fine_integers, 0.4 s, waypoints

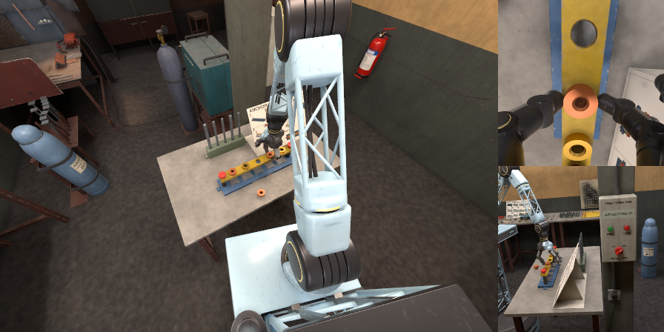R 626 -58 124, 0 0 -100, 96 29 0, 38, tips 0 -33 175, 30 95 176, 0 29 178, -30 95 176. Camera 11 189 929, 57 -12 -82, -20 -98 0
62589,-5815,12394,18669,25254,71,3832,0,-3252,17516,3034,9501,17603,0,2910,17792,-3034,9453,17614

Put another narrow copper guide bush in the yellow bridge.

59580,-4289,15090,18929,25164,7,4805,0,-3932,17505,3034,10500,17103,0,3652,17745,-3034,10453,17114
